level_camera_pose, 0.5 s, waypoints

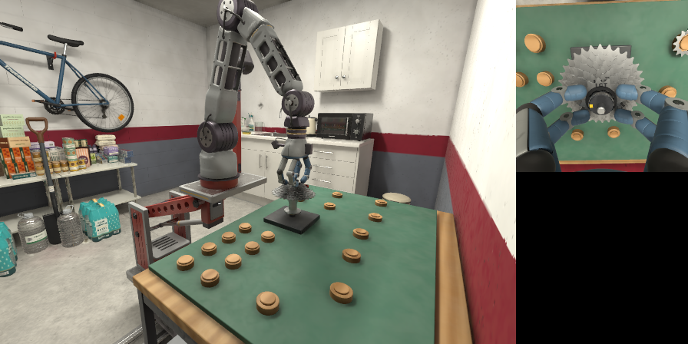R 120 219 718, 0 100 0, 61 0 79, 35, tips 19 -26 130, 18 25 130, -18 24 130, -18 -25 130. Camera 359, 0 24 97, 100 -1 0
R530555430500600500561500579035t500500500i500500500m500500500r500500500

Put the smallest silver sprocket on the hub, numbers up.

R530552430500600500561500579039t499498500i500503500m500504500r500496500
